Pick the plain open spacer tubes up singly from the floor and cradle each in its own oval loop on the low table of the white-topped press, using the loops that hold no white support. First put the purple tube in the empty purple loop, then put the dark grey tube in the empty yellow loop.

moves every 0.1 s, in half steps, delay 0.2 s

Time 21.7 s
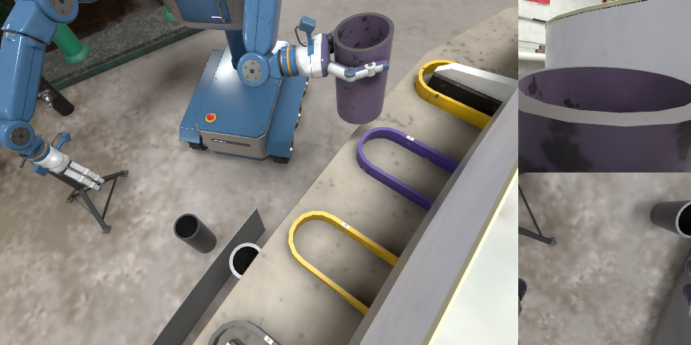C562 R339681346500600501595500468126t500425646i512574647m488574647e363590421 L541601358596479481481500402075t500549645i512456646m488456645e506550420

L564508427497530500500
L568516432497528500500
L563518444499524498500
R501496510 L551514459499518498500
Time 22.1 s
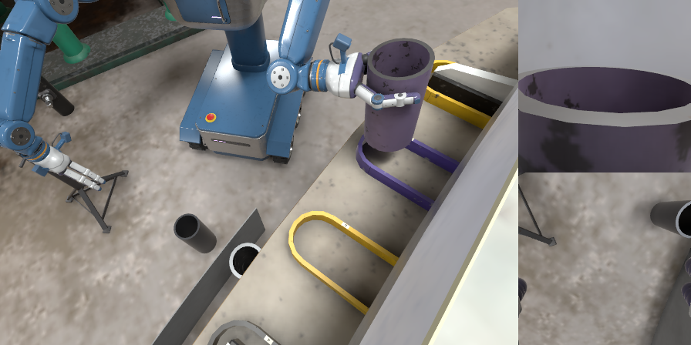C562 R339681346500600501595500468126t500425646i512574647m488574647e363590421 L554605340590477462460499408075t500549645i512456646m488456645e530560417

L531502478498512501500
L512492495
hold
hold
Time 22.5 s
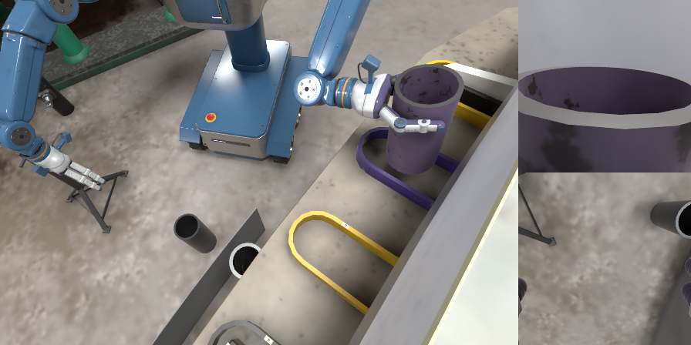C562 R339681346500600501595500468126t500425646i512574647m488574647e363590421 L561609333586476454453498412075t500549645i512456646m488456645e540567416

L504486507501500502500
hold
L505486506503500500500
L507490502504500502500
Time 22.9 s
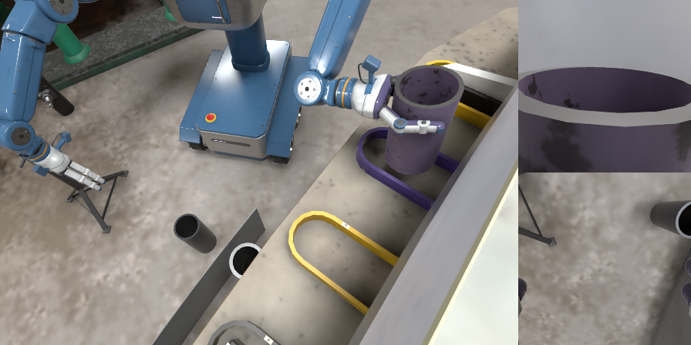C562 R339681346500600501595500468126t500425646i512574647m488574647e363590421 L561609333586476454452499412075t500549645i512456646m488456645e540567416

L511498498504500502500
L513506497503500500500
L513510497
L508512501
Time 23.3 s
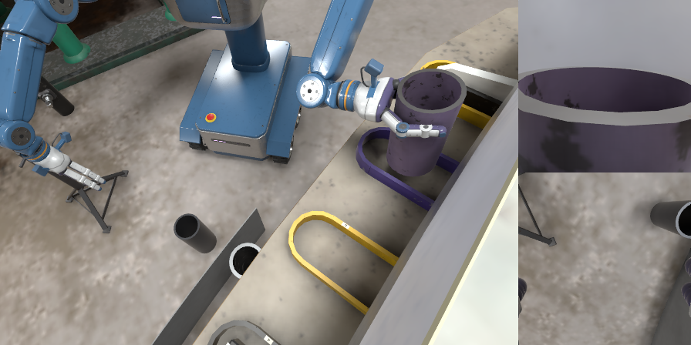C562 R339681346500600501595500468126t500425646i512574647m488574647e363590421 L563612332585477453452501412075t500549645i512456646m488456645e541569415

L508514503503500503500
L510512502504500507500
L514510501505500512500
L518508500507500515500
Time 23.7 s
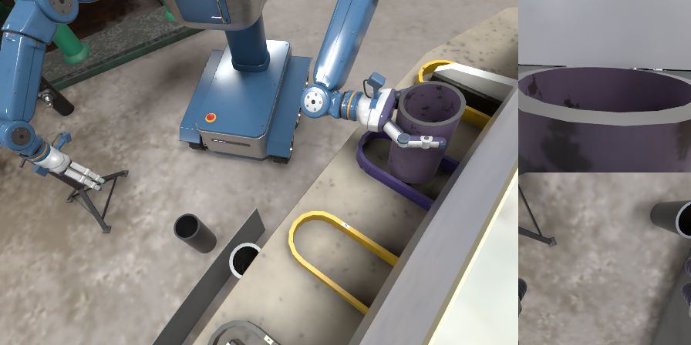C562 R339681346500600501595500468126t500425646i512574647m488574647e363590421 L565618330586478453452501412075t500549645i512456646m488456645e540572412

L518508500509500516500
L518506500510500518500
L516506500509500516500
L510504502506500510500
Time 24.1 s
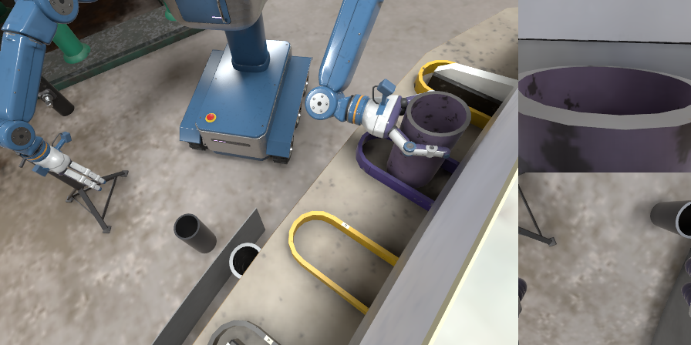C562 R339681346500600501595500468126t500425646i512574647m488574647e363590421 L568624328587490452452501412075t500549645i512456646m488456645e543573413

L505502506504500507500
hold
L501494507
hold
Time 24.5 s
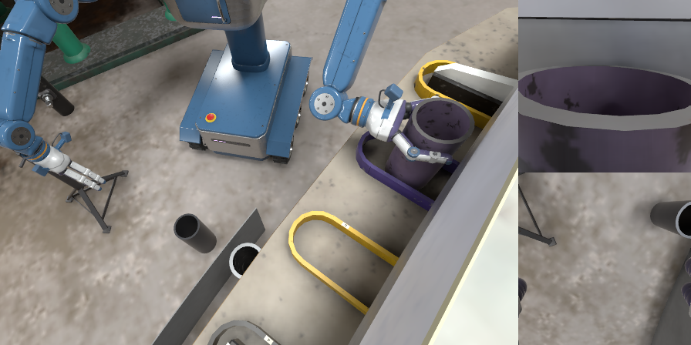C562 R339681346500600500595500468126t500425646i512574647m488574647e363590421 L570626328588494452452501412075t500549645i512456646m488456645e543573413

hold
L501498507503500500500t500483499i500512500m500512500
L498498507500500500500t500496500i500503500m500503500
L491498511501500502500t500501500i500499500m500499500
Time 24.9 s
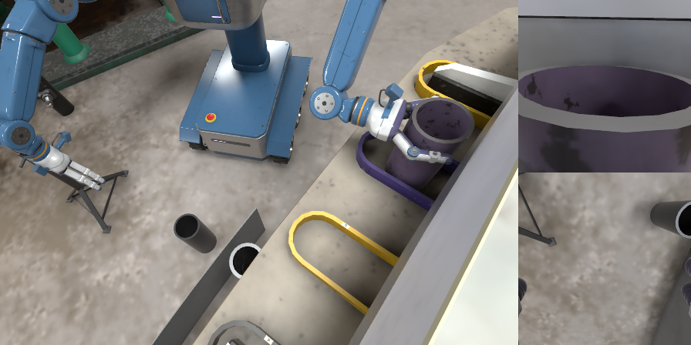C562 R339681347500600500595500468126t500425646i512574647m488574647e363590421 L570626328588494452452501412076t500549645i512456646m488456645e543573413

L485498516t500503500i500497500m500497500
L475498524503502503500t500505500i500492500m500492500
L467498529t500517500i500479500m500479500
L454498539503506503500t500522500i500469498m500468498
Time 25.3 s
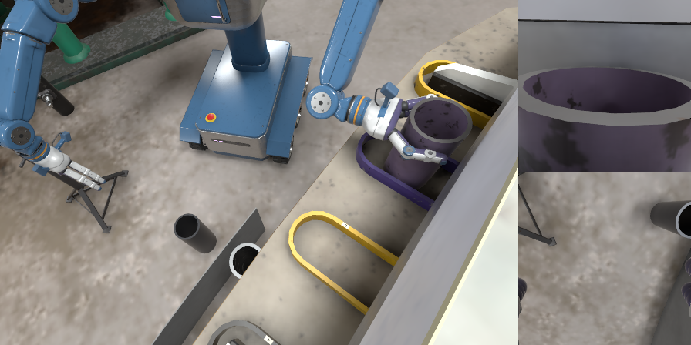C562 R339681346500600500595500468126t500425646i512574647m488574647e363590421 L566626329587494451451500413088t500555645i512450646m488451645e542572413

L444496551503510503500i500474498m500474498
L437494565504518502500t500507500i500491500m500491500
L429494571505524503500i500504502m500503502
L421502565504528505500t500499501i500507502m500506502
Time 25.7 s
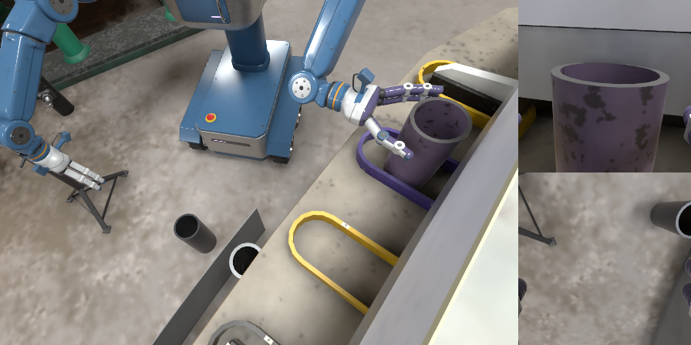C562 R339681347500600500595500468126t500425646i512574647m488574647e363590421 L554624339583496444444501417126t500577645i512419644m488420644e541567417

L416514546504528505500
L409530520504528502500t500499500
L406542501504530502500
L405548494503532500500
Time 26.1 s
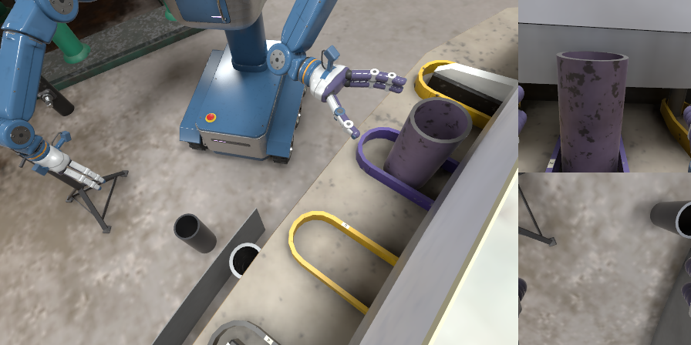C562 R339681347500600500595500468126t500425646i512574647m488574647e363590421 L534627347569499428428500431126t500576646i512426647m488426646e529558418

L407550493501534502500
L406550491500534500500
L406550491500536500500
L407550493499536498500
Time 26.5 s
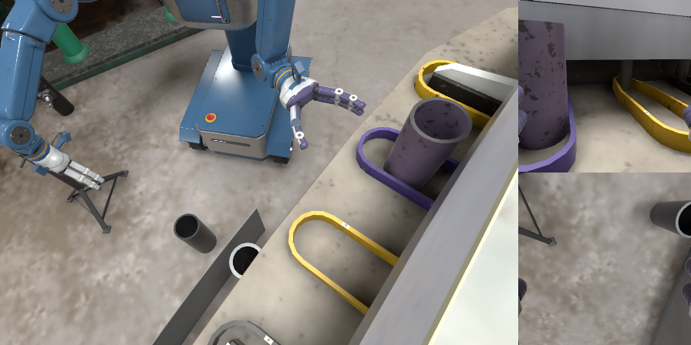C562 R339681347500600500595500468126t500425646i512574647m488574647e363590421 L513638345550499413413501450126t500575645i512426647m488426646e495558409

L408550494499536498500
L407550496497538500500
L407550498497536500500
L407552498498536501500
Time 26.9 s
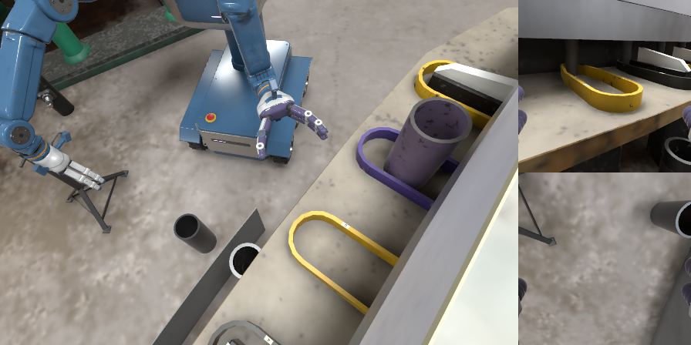C562 R339681347500600500595500468126t500425646i512574647m488574647e363590421 L492649343525497403403501475126t500575645i512426647m488426646e472569404

L407552498498538501500
L408552500499538498500
L406552501499536498500
L408550500498536501500
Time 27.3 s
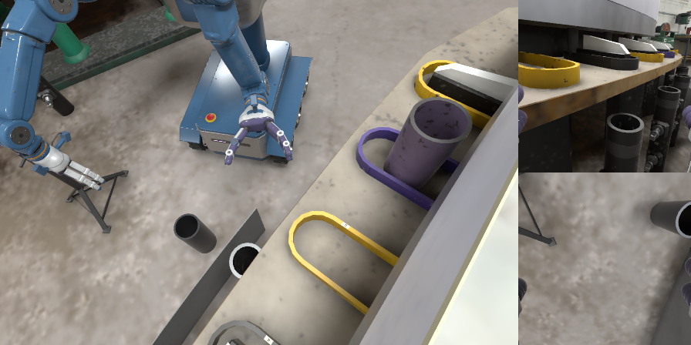C562 R339681347500600500595500468126t500425646i512574647m488574647e363590421 L469663342495496400400501505126t500575645i512426647m488426646e460583402

L407552498498538501500
L412550499500536500500
L409550499502536499500
L408550497502536499500
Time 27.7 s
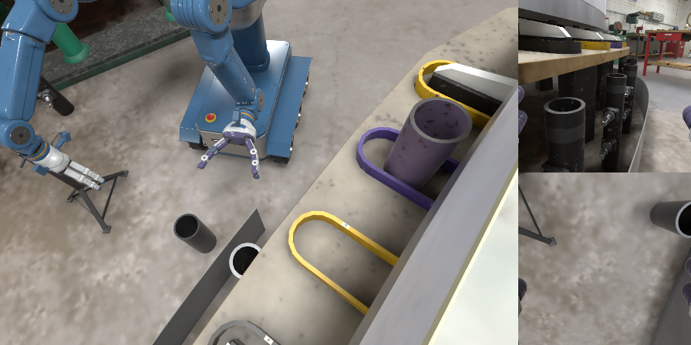C562 R339681347500600500595500468126t500425646i512574647m488574647e363590421 L450673342473495404404500528126t500575645i512426647m488426646e456595399

L410552496502536499500
L411550494503536497500
L411552492505538496500
L412552489505538496500
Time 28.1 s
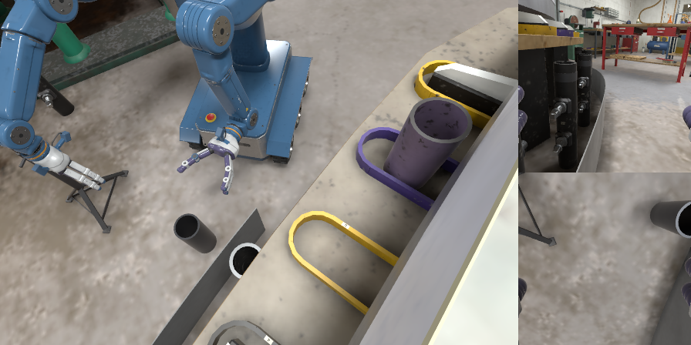C562 R339681347500600500595500468126t500425646i512574647m488574647e363590421 L430685341449497414414500551126t500575645i512426647m488426646e456605397

L416550488503536495500
L427542489503532495500
L447530490503524495500
L472514492502514496500
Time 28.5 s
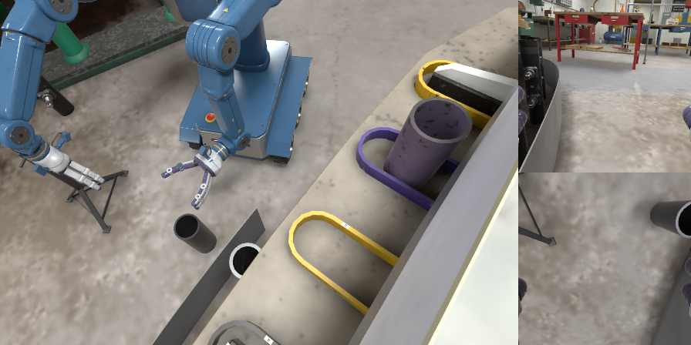C562 R339681347500600500595500468126t500425646i512574647m488574647e363590421 L410697339428500430430500572126t500575645i512426647m488426646e458616395

L493502495
hold
hold
hold
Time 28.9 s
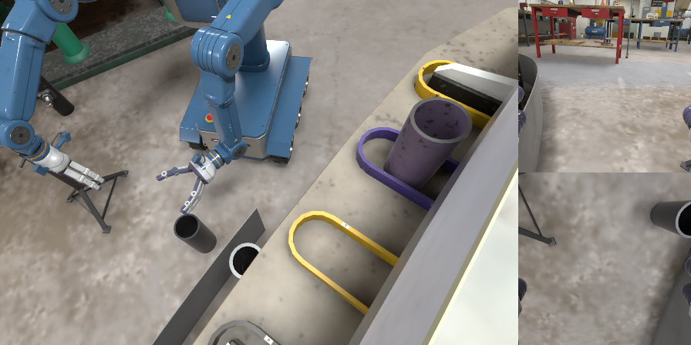C562 R339681347500600500595500468126t500425646i512574647m488574647e363590421 L406699338424502435435501576126t500575645i512426647m488426646e458618395

hold
R502500506 L501498502
R502508506e498558486 L501506502e507528496
R501518507e498570486 L500518503e506540498
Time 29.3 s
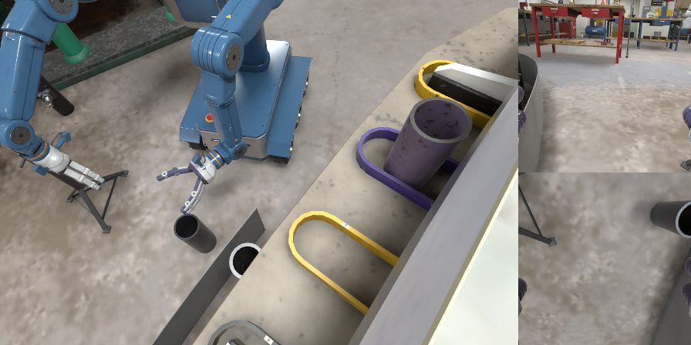C562 R339681347500600500595500468126t500425646i512574647m488574647e363590421 L406699338424502435435501576126t500575645i512426647m488426646e459618395

R501530507e498580486 L500530503e506552498
R501538507e498588486 L500538503e507560496
R502548506e500594484 L501546502e510570497
R502552506e500596484 L501550502e510572497
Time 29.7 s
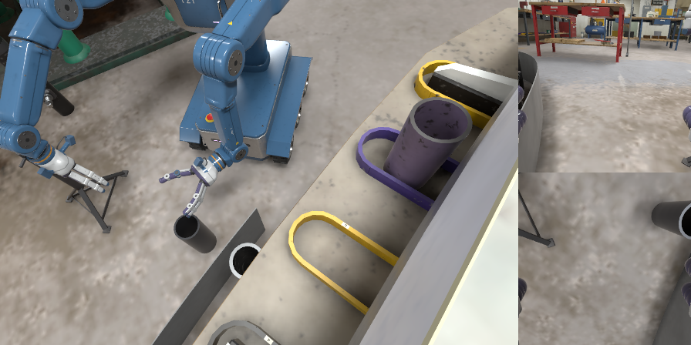C562 R339687347500600500595500468126t500425646i512574647m488574647e363597421 L406706338424502435435501576126t500575645i512426647m488426646e459624395

R502542506e498590486 L500542503e507564496
R501540507e500588487 L500542503e506564498
R501540507e500588487 L500540503e506564498
R502542506e500590487 L500542503e506562498
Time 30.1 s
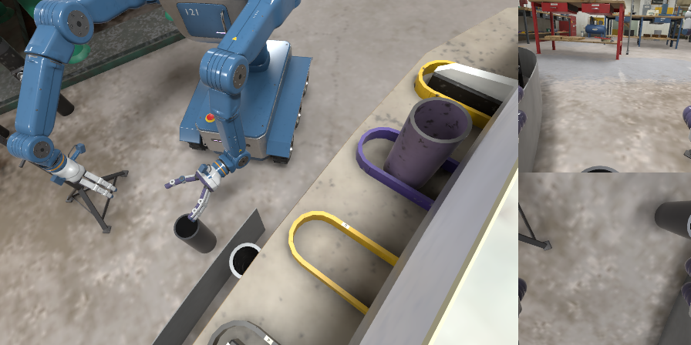C562 R339698347500600500595500468126t500425646i512574647m488574647e363607420 L406717338424502435435501576126t500575645i512426647m488426646e459635394

R502542506e500590487 L500542503e506564498
R502544506e498590486 L500542503e506566498
R501538504e500584487 L500538500e506558498
R501538507e498584489 L501538502e506560498
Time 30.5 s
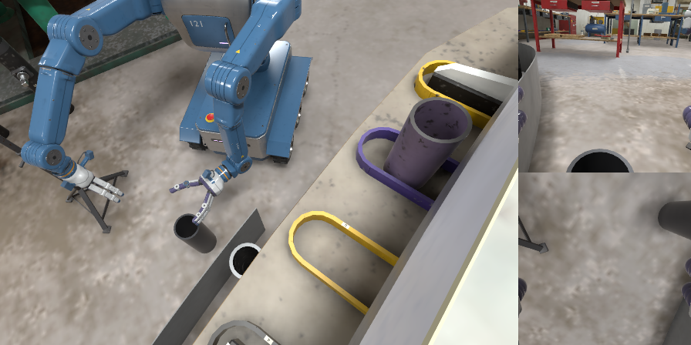C562 R339708347500600500595500468126t500425646i512574647m488574647e363617420 L406726338424502435435501576126t500575645i512426647m488426646e459645394

R501542507e498586489 L501540502e506562498
R502544506e500588487 L500544503e506564498
R502540506e500584487 L500540503e506560498
R502534506e498580489 L500534503e506556498
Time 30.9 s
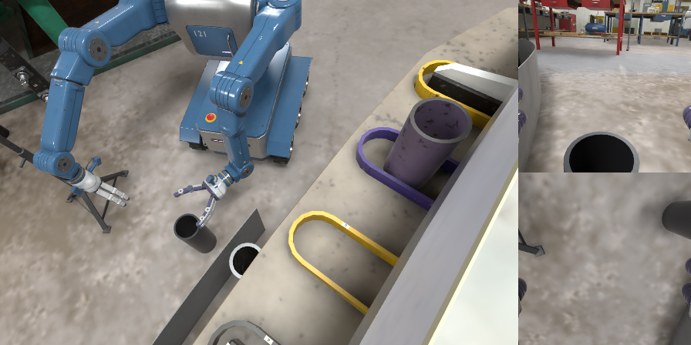C562 R339718347500600500595500468126t500425646i512574647m488574647e363627420 L406736338424502435435501576126t500575645i512426647m488426646e459655394

R500536506e498580489 L500534503e506556498
R501536504e498580489 L500536503e506558498
R502534506e499576490 L501534502e506554498
R502528506e499574490 L501528502e504548499
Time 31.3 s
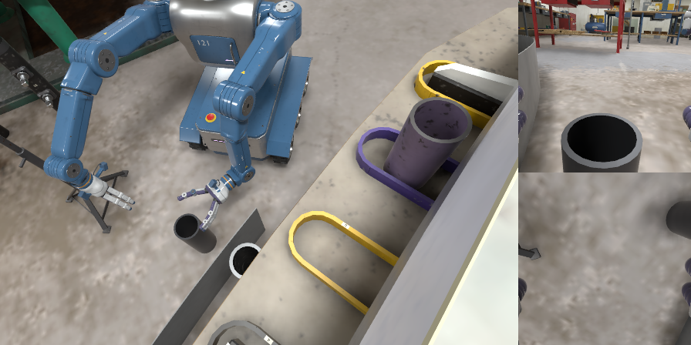C562 R339726347500600500595500468126t500425646i512574647m488574647e363636420 L406744338424502435435501576126t500575645i512426647m488426646e459663394

R501518504e499566490 L500518500e503538497
R501504504
hold
hold
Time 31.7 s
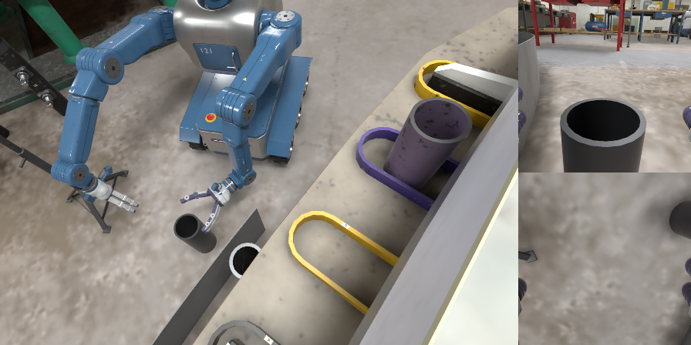C562 R339730346500600500595500468126t500425646i512574647m488574647e363641420 L406749338424502435435501576126t500575645i512426647m488426646e459668394

L500500503
hold
L500500503t500496500i500505500m500505500
L495516497501500502500t500493503i500505502m500505502
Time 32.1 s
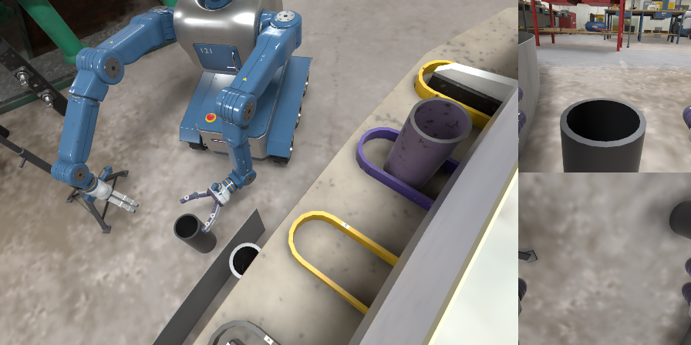C562 R339730347500600500595500468126t500425646i512574647m488574647e363641420 L406749338424502435435501576126t500575645i512426647m488426646e459668394

L487536488t500497500i500503500m500503500
L476552478501500502500t500493502i500505502m500506502
L467558470t500500499i500501499m500501499
L465548472t500495501i500504501m500504501
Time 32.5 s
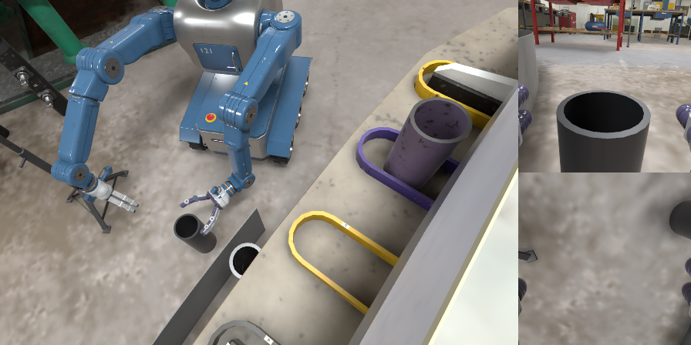C562 R339730347500600500595500468126t500425646i512574647m488574647e363641420 L403756335424502435435500576120t500569647i512432648m488432647e460676395

L468534475500500500500t500502499i500498499m500498499
L472520479i500498499
L480510486
L487502490
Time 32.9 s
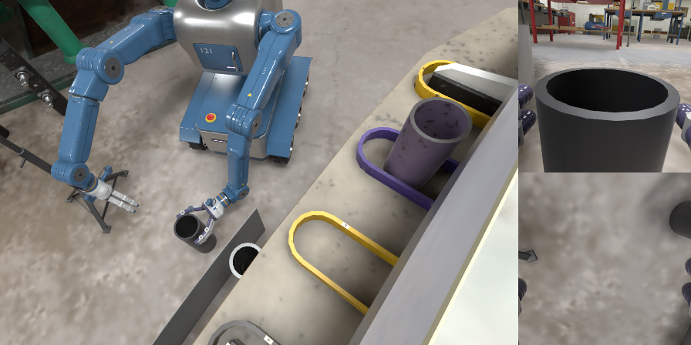C562 R339730346500600500595500468126t500425646i512574647m488574647e363641420 L396765329424501435435500576119t500568646i512432647m488432647e461690398

L489498493t500501499
hold
hold
Lt500495500i500504500m500504500
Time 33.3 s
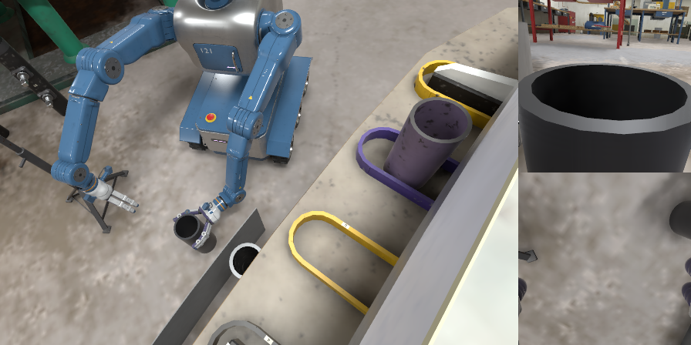C562 R339730347500600500595500468126t500425646i512574647m488574647e363641420 L394766327424502435435500576121t500570646i512431647m488432647e461693399

hold
Lt500495500i500504500m500504500
Li500504500m500504500
Lt500498500i500504500m500504500
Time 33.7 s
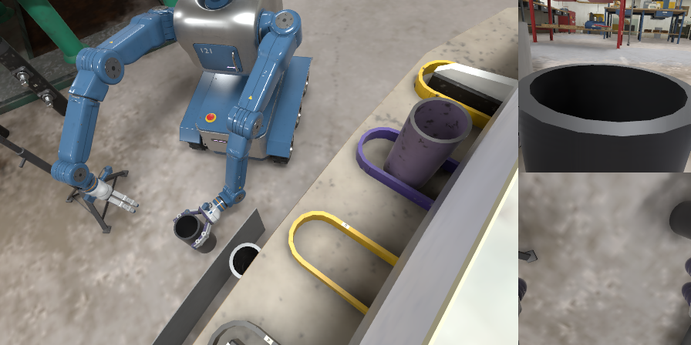C562 R339730347500600500595500468126t500425646i512574647m488574647e363641420 L394766327424502435435500576112t500565646i512436647m488436647e461693399

Lt500498500i500504500m500504500
Lt500497500i500504500m500504500
Lt500497500i500504500m500504500
Lt500497500i500504500m500504500
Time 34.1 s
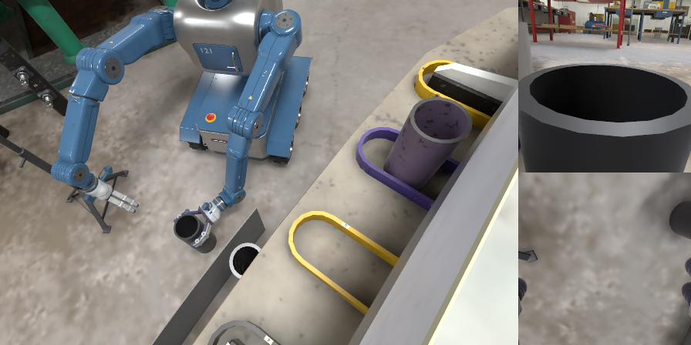C562 R339730347500600500595500468126t500425646i512574647m488574647e363641420 L394766327424502435435500576104t500562646i512440647m488441647e461693399

Lt500497500i500504500m500504500
Lt500497500i500504500m500504500
Lt500497500i500504500m500504500
Lt500502500i500504500m500504500
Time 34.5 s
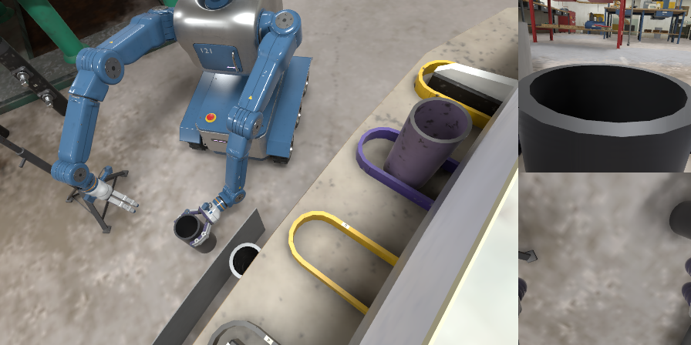C562 R339730347500600500595500468126t500425646i512574647m488574647e363641420 L394766327424502435435500576095t500557646i512446647m488446647e461693399

Li500504500m500504500
Li500505500m500504500
Lm500499500
Lt500492500m500503500
